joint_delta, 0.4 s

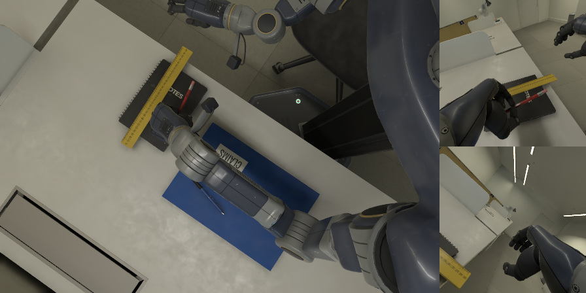R joints -35 -54 14 122 104 52 -77, 323 -349 97, 51 -37 -78, 67 -39 63, 37, tips 15 21 124, 21 73 125, 4 73 126, -12 74 122, -28 75 109. L joints 4 16 -48 97 25 -68 15, 377 -114 69, -22 -28 -93, -79 61 0, 0, tips 18 -36 106, 19 -52 108, 7 -45 64, -10 -43 57, -22 -42 52. Torso joints 558. Camera 306 69 943, -2 -9 -100, -98 19 0

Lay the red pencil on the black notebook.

R500499500500499500501500t500500500m500500500r500499500l501500499 L472570501393596544420500t500495498i501504497m500500500r500500500l500500500
